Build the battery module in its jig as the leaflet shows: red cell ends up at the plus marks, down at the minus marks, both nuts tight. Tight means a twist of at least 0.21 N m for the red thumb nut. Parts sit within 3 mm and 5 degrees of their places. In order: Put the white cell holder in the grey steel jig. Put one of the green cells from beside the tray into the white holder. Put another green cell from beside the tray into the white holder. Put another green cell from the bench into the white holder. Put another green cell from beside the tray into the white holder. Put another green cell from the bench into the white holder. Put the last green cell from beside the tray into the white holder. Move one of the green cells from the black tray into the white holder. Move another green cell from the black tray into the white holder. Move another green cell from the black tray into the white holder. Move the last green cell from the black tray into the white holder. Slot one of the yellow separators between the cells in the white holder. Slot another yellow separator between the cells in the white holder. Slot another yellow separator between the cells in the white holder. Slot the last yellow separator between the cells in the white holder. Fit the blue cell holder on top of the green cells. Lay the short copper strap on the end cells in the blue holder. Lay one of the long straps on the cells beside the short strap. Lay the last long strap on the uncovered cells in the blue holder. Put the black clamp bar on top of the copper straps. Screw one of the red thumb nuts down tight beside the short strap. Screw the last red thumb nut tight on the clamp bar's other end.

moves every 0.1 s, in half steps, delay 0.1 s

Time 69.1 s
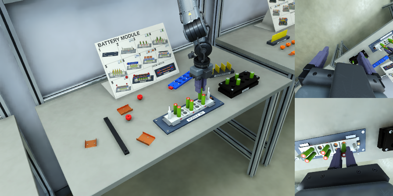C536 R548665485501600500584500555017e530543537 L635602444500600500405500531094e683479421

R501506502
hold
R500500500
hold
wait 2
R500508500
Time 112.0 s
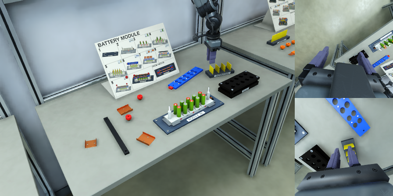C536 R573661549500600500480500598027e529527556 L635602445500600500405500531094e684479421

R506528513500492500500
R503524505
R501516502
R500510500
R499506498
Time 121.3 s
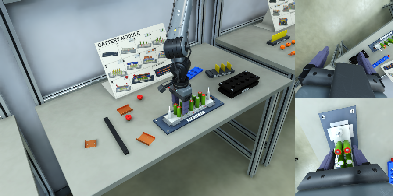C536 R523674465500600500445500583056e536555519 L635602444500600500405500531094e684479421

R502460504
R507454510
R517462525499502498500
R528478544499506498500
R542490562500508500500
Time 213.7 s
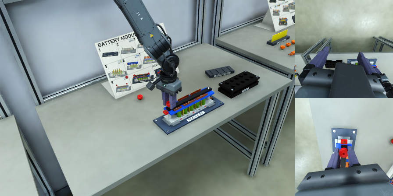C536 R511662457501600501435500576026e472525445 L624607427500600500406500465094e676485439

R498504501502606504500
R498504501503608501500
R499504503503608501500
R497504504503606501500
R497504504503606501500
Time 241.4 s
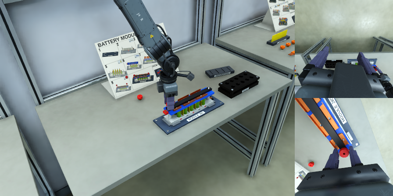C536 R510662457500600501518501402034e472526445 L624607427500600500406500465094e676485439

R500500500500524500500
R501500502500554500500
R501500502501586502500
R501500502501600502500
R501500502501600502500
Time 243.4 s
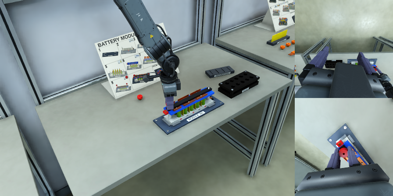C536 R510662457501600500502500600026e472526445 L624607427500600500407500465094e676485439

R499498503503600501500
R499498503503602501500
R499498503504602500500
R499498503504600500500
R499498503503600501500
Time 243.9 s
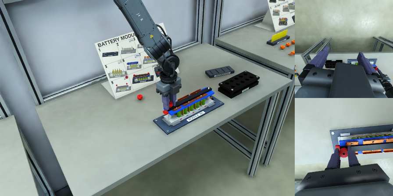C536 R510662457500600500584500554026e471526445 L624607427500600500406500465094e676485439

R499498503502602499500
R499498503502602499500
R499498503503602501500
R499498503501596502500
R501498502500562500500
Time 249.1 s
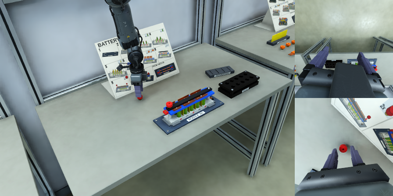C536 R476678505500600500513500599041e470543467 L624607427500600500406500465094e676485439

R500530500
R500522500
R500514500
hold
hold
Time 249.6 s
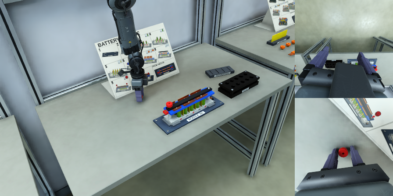C536 R476684505500600500513500599041e472548470 L624607427500600500406500465094e676485439

hold
R500502500500498500460
hold
hold
hold
hold
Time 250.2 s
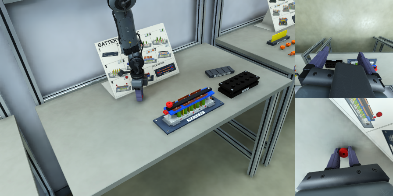C536 R476685505500600500512500599027e472548470 L624607427500600500406500465094e676485439

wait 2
R501498502
R504480500
R510462497500498500500
R523458493500492500500
R548460490499484498500
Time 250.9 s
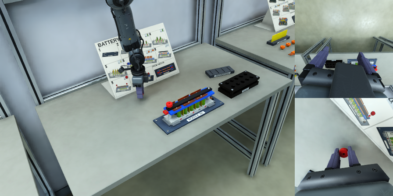C536 R477679504500600500511500599027e471545468 L624607427500600500406500465094e676485439

R573462486499478498500
R590462483500474500500
R595462480500470500500
R597462479500470500500
R596462482500470500500
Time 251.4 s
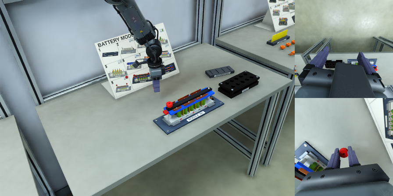C536 R500668500500600501487499599027e470539462 L624607427500600500407500465094e676485439

R598464481499470498500
R598464481499470498500
R598462481500470500500
R598462481500470500500
R598462481500470500500
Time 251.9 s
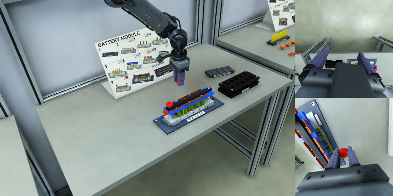C536 R527657495500600501458499591027e471542462 L624607427500600500406500465094e676485439

R596462482500470500500
R595464480498470501500
R587468482498472501500
R573476486500476500500
R549498491500484500500
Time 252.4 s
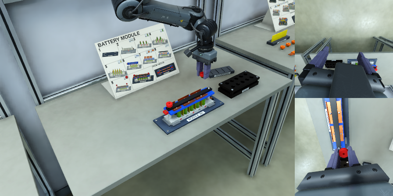C536 R553647490500600501435499576027e477557472 L624607427500600500406500465094e676485439

R530522492498490501500
R513534496
R504536498
R498528501
R499516503
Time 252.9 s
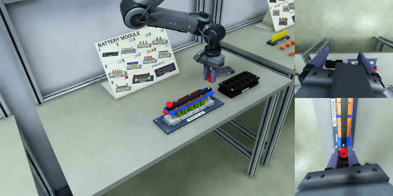C536 R558654488499600500430499572027e483566477 L624607427500600500407500465094e676485439

R501510502
R500506500
R500502500
hold
hold
R499514498
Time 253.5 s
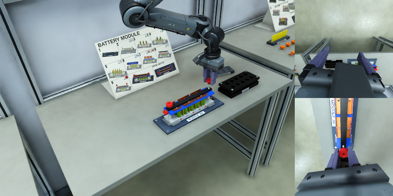C536 R558656489499600500430499572027e482565476 L624607427500600500406500465094e676485439

R498528496
R499528498
R501520502
R501512502
R500504500
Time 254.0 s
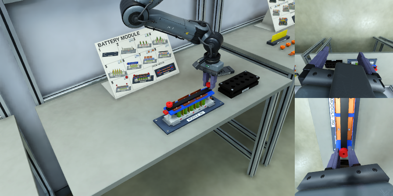C536 R558662488499600500430500572027e482566477 L624607427500600500407500465094e676485439

hold
hold
R500504500499544498500
R500504500499590498500
R500504500499606498500
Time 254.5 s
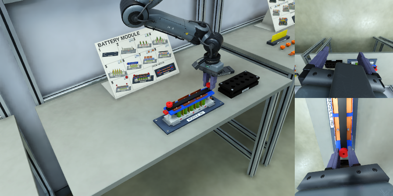C536 R558662488499600500441499581027e482565479 L624607427500600500407500465094e676485439

R500504500500608500500
R500504500500608500500
R500504500500606500500
R501504502500606500500
R501504502498608501500
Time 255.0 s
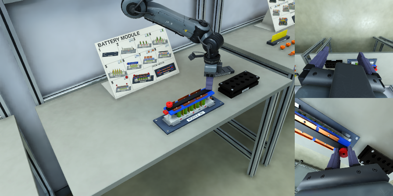C536 R558662488500600501537499593027e483562496 L624607427500600500406500465094e676485439

R501504502498608501500e514496538
R501504502500606500500e503500501
R500504500500606500500e503502501
R500502500500608500500e505500506
R500502500500608500500e504500507
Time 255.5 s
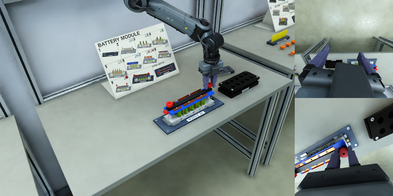C536 R558662488500600500599500517027e485560505 L624607427500600500407500465094e676485439

R500502500500606500500e506502504
R500502500500606500500e504502503
R502502499500606500500e502502499
R502502499500606500500e502502499
R502502499500606500500e504502503
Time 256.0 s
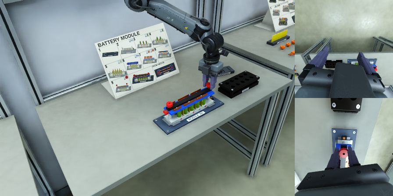C536 R558662488500600500565500424027e486560506 L624607427500600500406500465094e676484439

R502502499500606500500e504502507
R502502499500600500500e512498525
R502502499500562500500
hold
hold
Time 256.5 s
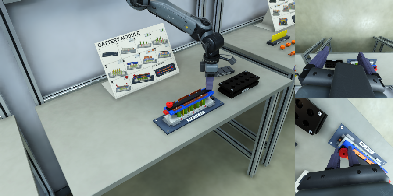C536 R558662488500600500484500401027e487559510 L624607427500600500406500465094e676484439

hold
R502502499500496500510
R502502499500490500507
R502502499500484500500
R502502499500474500500
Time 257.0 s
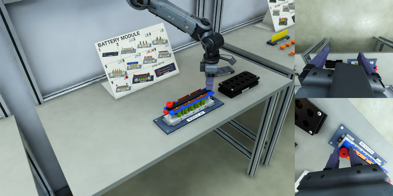C536 R558662488500600500487500401037e487559510 L624607427500600500407500465094e676485439

R499500498500444500500
R500500500500412500500e477512431
R499500498500400500500
R500500500501398502500
R501500502503398501500e491512431
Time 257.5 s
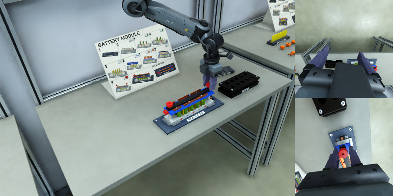C536 R558662488500600499555499416034e483562496 L624607427500600500407500465094e676484439

R500500500502398499500
R499500498500398500500
R502500504500398500500
R501500502502398499500
R499498498502398499500
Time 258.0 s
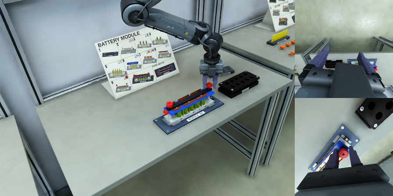C536 R558662488500600500600500500034e482565480 L624607427500600500406500465094e676484439

R500498500500400500500e506508448
R502500504500400500500
R500500500500398500500
R500500500500398500500
R500500500500398500500
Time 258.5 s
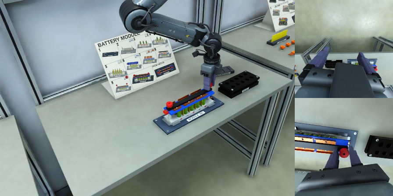C536 R558662488500600500555500583034e483566466 L624607427500600500406500465094e676484439

R500500500500398500500
R500500500500398500500e514504455
R501500502501398502500
R500500500501398502500
R501500502502398499500
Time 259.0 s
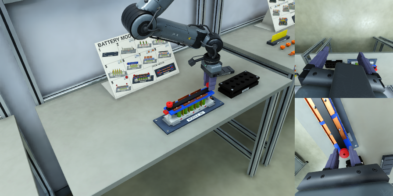C536 R558662488500600500461500592034e487568454 L624607427500600500406500465094e676484439

R500500500502398499500
R500500500500400500500
R501500502500400500500
R500500500500398500500
R500500500500398500500
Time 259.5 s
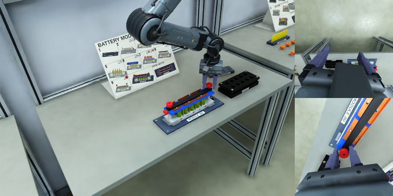C536 R558662488500600500402500517034e492568443 L624607427500600500406500465094e676484439

R500498500500398500500e538502446
R501498502500398500500
R500500500500406500500e521500474
R500500500501444502500
R496500504503482501500
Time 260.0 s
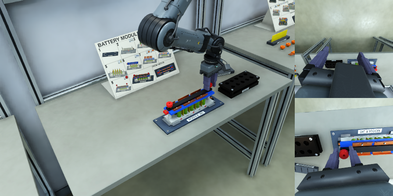C536 R558662488500600500427500432034e501569431 L624607427500600500406500465094e676484439

hold
hold
R501500502500506500483
R500500500500510500500
R500500500500514500500
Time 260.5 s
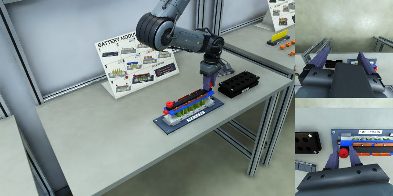C536 R558662488500600500427500432034e500569431 L624607427500600500406500465094e676484439

R500500500500524500500
R502500499500556500500
R500500500500588500500
R500500500498600501500
R500500500498602501500
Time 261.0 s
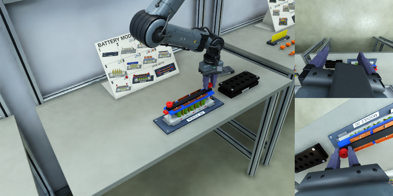C536 R558662488500600500402500478027e495568438 L624607427500600500406500465094e676484439

R500500500500602500500
R500500500500602500500
R500500500500602500500
R502500499500602500500
R502500499500602500500
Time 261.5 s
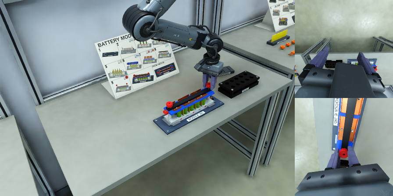C536 R558662488500600500428500570027e488568450 L624607427500600500407500465094e676484439

R502500499500600500500
R502500499500602500500
R502500499500602500500
R502500499500602500500
R502500499500602500500
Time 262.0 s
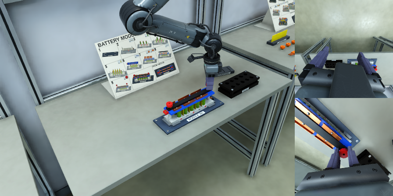C536 R558662488500600500518500598027e484567462 L624607427500600500406500465094e676484439

R500500500500602500500
R500500500500602500500
R500498500500602500500e495496540
R500498500500602500500
R502498499500602500500
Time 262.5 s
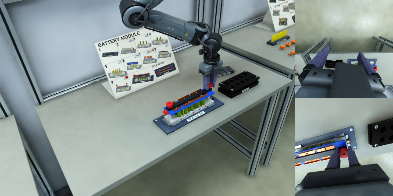C536 R558662488500600500592500539027e482565475 L624607427500600500407500465094e676485439

R500498500500602500500
R500498500500602500500
R500498500500602500500e505490555
R500498500500602500500
R500498500500602500500
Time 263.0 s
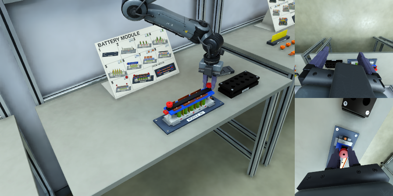C536 R558662488500600500583500444027e482563490 L624607427500600500407500465094e676484439

R500498500500602500500
R500498500500602500500e518488563
R500498500500602500500e513492540
R500498500500594500500
R500498500500558500500e514492533
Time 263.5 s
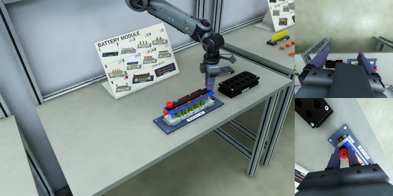C536 R558662488500600500499500400027e486560507 L624607427500600500407500465094e676485439

hold
hold
R500498500500500500500
hold
R500498500500498500510
R500498500500494500508
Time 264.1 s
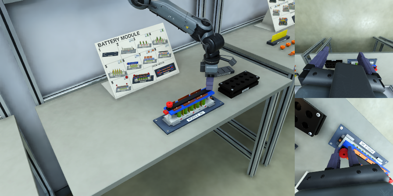C536 R558662488500600500482500402027e488559511 L624607427500600500407500465094e676484439

R500498500500490500500
R500498500500486500500
R500500500500476500500
R500500500500444500500
R499500498500414500500e477514431
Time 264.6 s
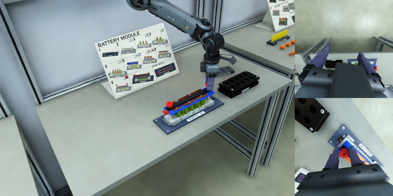C536 R559662488500600500501500400035e487560509 L624607427500600500406500465094e676484439

R499500498500400500500
R500500500500398500500
R501500502502398499500
R500500500502398499500e493508432
R500500500500398500500
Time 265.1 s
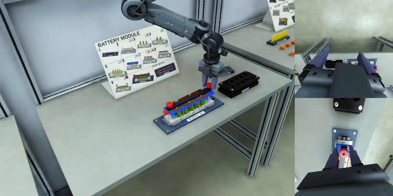C536 R558662488500600500583500444035e482563491 L624607427500600500406500465094e676485439

R500500500500398500500
R501500502500398500500
R500500500500398500500
R501500502501398502500e503508447
R501500502501398502500
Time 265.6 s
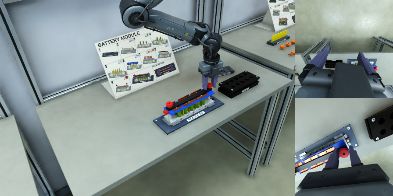C536 R558662488500600500592500538035e482565475 L624607427500600500406500465094e676484439

R502500499502398499500
R500498500502398499500
R500498500500400500500
R501500502500400500500
R500500500500398500500
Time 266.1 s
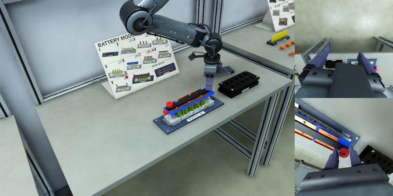C536 R559662488500600500519500598035e484567462 L624607427500600500406500465094e676484439

R500500500500398500500
R501500502500398500500e515504454
R500500500500398500500
R499500498500398500500
R501500502500398500500
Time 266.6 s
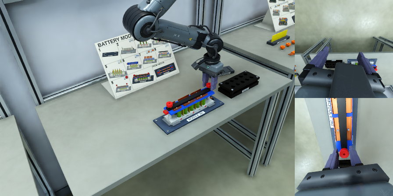C536 R558662488500600500428500570035e488568451 L624607427500600500406500465094e676484439

R501500502500398500500
R500500500501398502500
R500498500501398502500
R500498500502398499500
R501500502502398499500e540500445
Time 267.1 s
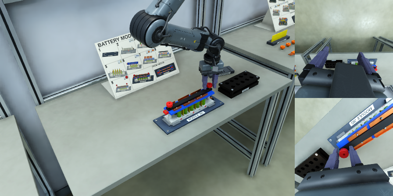C536 R558662488500600500403500478035e495569439 L624607427500600500406500465094e676484439

R498500501500406500500e532502460
R500500500500444500500
R497500504501482502500
R500500500500498500500
hold
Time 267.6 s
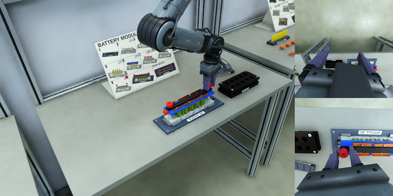C536 R558662488499600500429500430035e501569431 L624607427500600500406500465094e676484439

hold
R501500502500504500483
R501500502500510500500
R500500500500516500500
R500500500500524500500
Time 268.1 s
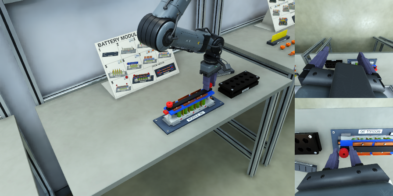C536 R558662488500600500425500434035e501569431 L624607427500600500406500465094e676484439

R500500500500554500500
R500500500500586500500
R500500500500600500500
R500500500500604500500
R500500500500602500500
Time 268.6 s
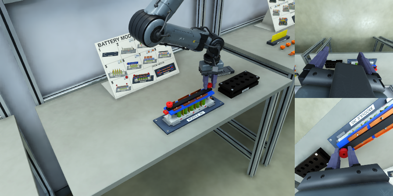C536 R558662488500600500400500497026e494569440 L624607427500600500407500465094e676484439

R500500500500602500500
R500500500500602500500
R500500500500602500500
R500500500500602500500
R500498500500602500500
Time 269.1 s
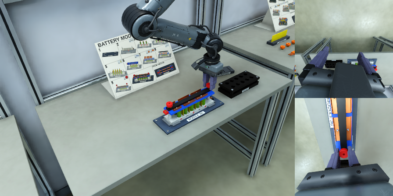C536 R558662488500600500443500582026e487568453 L624607427500600500406500465094e676484439

R502498499500602500500
R502498499500602500500
R502498499500602500500
R502498499500602500500
R502498499500602500500
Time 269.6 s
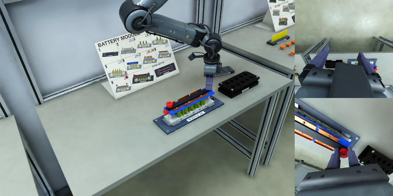C536 R558662488500600500538500593026e484566465 L624607427500600500406500465094e676484439

R502498499500600500500
R502498499500602500500
R500498500500602500500e496494542
R500498500500602500500
R502498499500602500500
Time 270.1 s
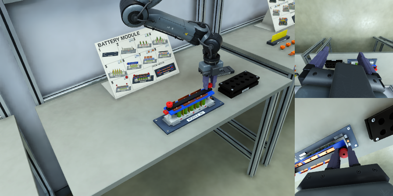C536 R558662488500600500598500520026e482565477 L624607427500600500407500465094e676485439

R500498500500602500500
R500498500500602500500
R500498500500602500500e507490559
R500498500500602500500
R500498500500602500500
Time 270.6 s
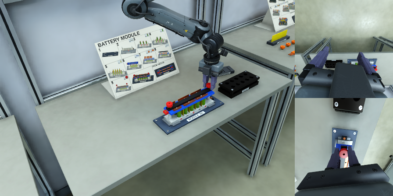C536 R558662488500600500570500429026e483563493 L624607427500600500407500465094e676485439

R500498500500600500500e518486563
R500498500500600500500e514490542
R500498500500594500500e517492543
R500498500500558500500
R500498500500520500500
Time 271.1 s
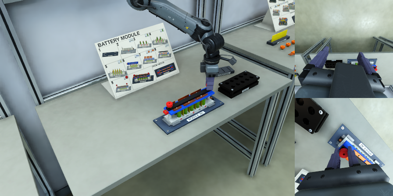C536 R558662488500600500486500401026e487560509 L624607427500600500406500465094e676485439

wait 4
R500496500
hold
hold
R502496499500496500510
R500496500500490500508
R500496500500486500500
